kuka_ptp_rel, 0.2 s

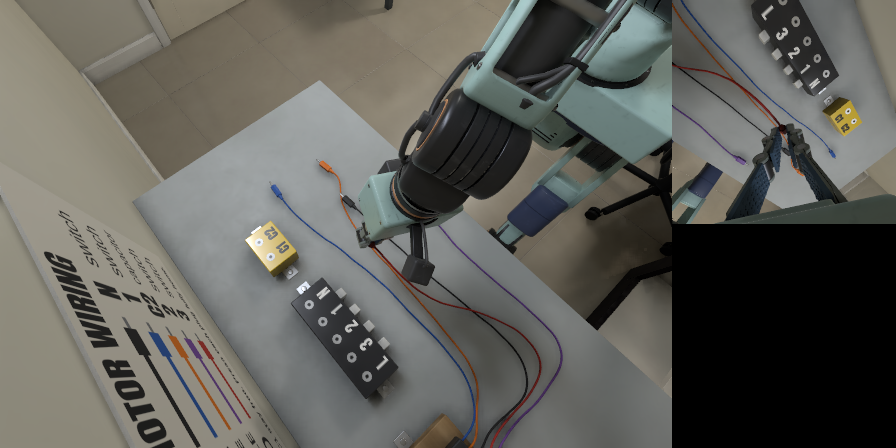R joints 7 31 12 105 -27 43 -42, 534 -30 120, 8 -20 -98, 90 -40 16, 11. Torso joints 355. Camera 691 84 620, -24 -31 -92, -76 65 -2

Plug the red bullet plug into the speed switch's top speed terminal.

PTP_REL {A1 3.81, A2 1.09, A3 3.11, A4 -2.47, A5 6.07, A6 -2.43, A7 -2.18}
GRIP(0.1)
